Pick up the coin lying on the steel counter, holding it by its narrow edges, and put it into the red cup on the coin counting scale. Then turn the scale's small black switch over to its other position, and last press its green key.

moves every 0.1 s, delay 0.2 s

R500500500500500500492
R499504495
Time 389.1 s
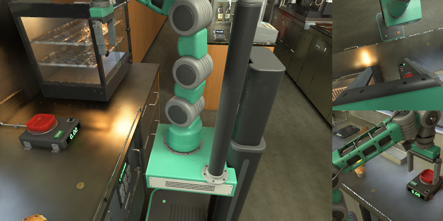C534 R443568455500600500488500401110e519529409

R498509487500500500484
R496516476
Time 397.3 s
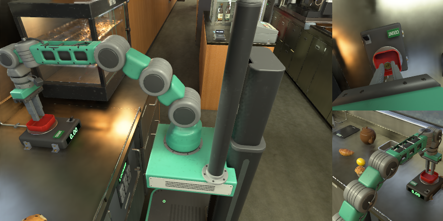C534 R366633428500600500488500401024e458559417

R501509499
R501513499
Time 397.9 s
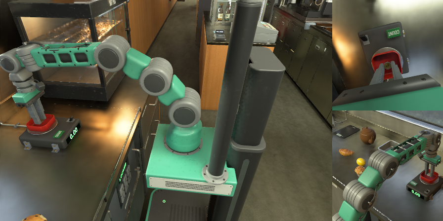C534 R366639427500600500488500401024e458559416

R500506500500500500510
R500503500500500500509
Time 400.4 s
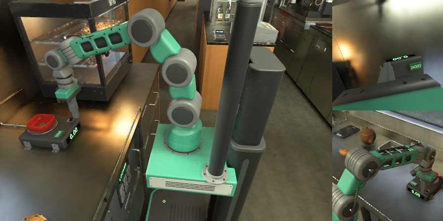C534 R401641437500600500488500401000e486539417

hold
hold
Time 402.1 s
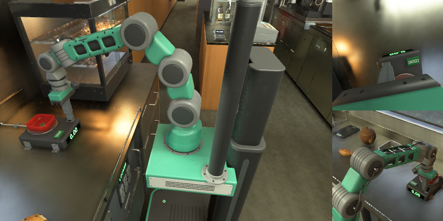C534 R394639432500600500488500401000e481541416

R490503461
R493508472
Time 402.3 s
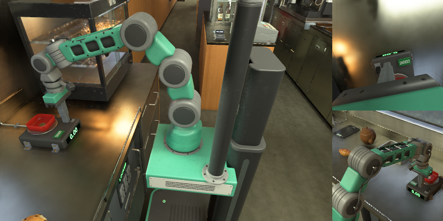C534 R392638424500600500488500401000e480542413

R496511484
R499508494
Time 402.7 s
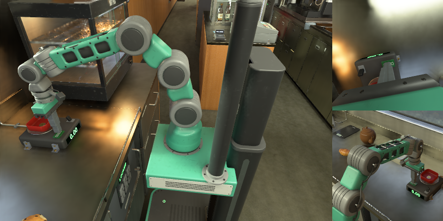C534 R390641413500600500488500401000e477543410

hold
hold
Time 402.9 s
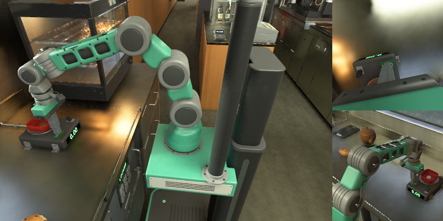C534 R390642413500600500488500401000e478543410

R500502501
R500504500
R500506500
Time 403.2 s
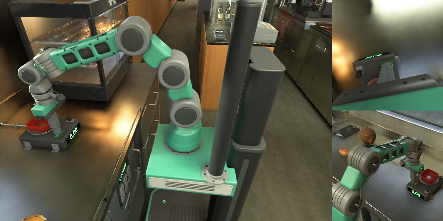C534 R390642413500600500488500401000e477543411

R500505500
R500504500
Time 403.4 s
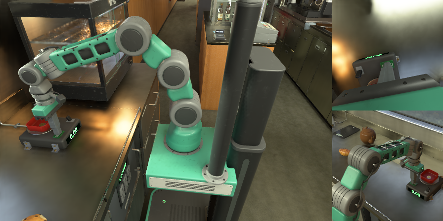C534 R390643413500600500488500401000e477543411

R500504500
hold
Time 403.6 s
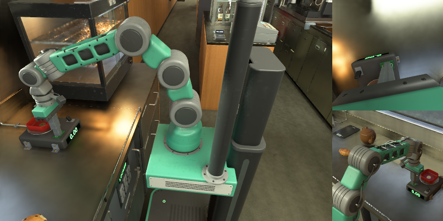C534 R390644413500600500488500401000e477543411

hold
R501492500500500500533
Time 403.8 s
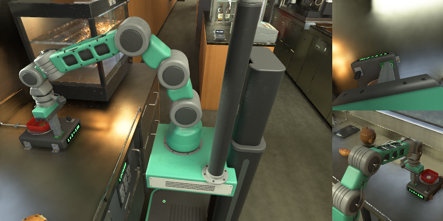C534 R390644413500600500488500401000e477544411

R502481500500500500540
R505467500500500500540
R509458499500500500540
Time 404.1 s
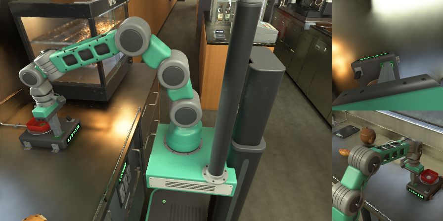C534 R390642413500600500488500401000e478543411

R513456498500500500540
R516460498500500500540
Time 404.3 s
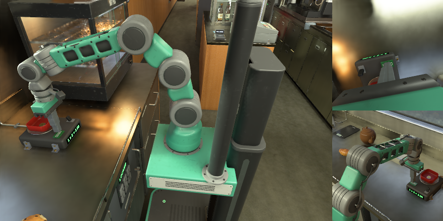C534 R391634413500600500488500401003e482540410

R515470498500500499540
R512480499500500499540
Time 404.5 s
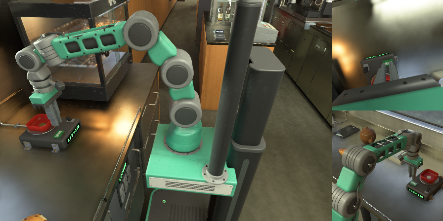C534 R394625412499600500488500401021e487537410

R506490499500500499540
R502496500500500499540
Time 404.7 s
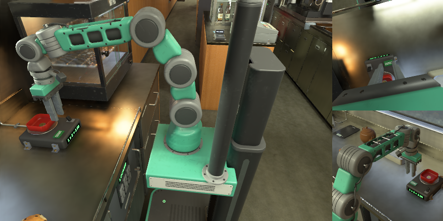C534 R398619412500600500488500401039e490536410

R499500500500500500540
R499501500500500500540
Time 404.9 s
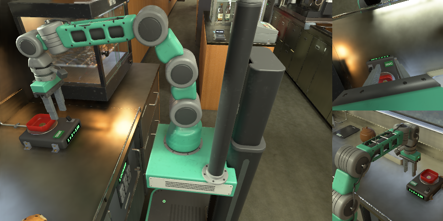C534 R399617412500600500488500401057e490536410

R500500500500500500540
hold
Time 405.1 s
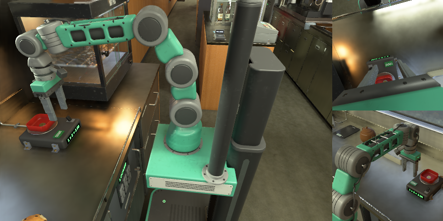C534 R398617412500600500488500401075e490536410

hold
hold
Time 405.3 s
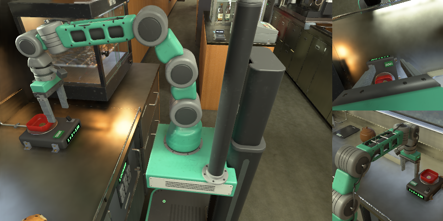C534 R398617412500600500488500401093e490536410

hold
hold
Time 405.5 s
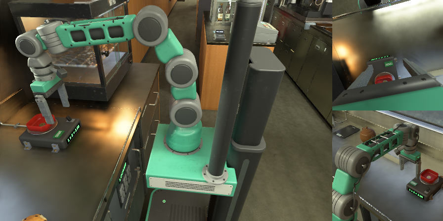C534 R398617412500600500488500401110e490536410

hold
hold
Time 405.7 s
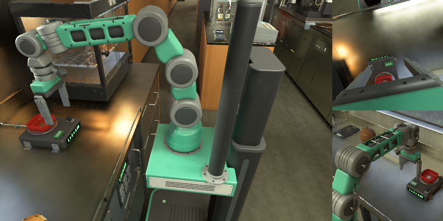C534 R398617412500600500488500401110e490536410

hold
hold
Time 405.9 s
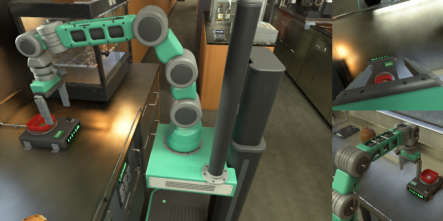C534 R398617412500600500488500401110e490536410

hold
hold
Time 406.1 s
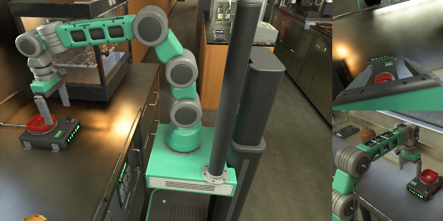C534 R398617412500600500488500401110e490536410

hold
hold
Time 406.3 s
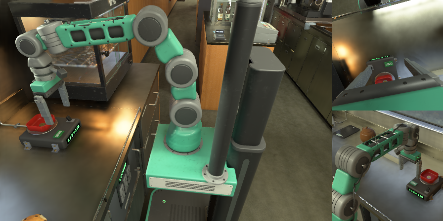C534 R398617412500600500488500401110e490536410

done
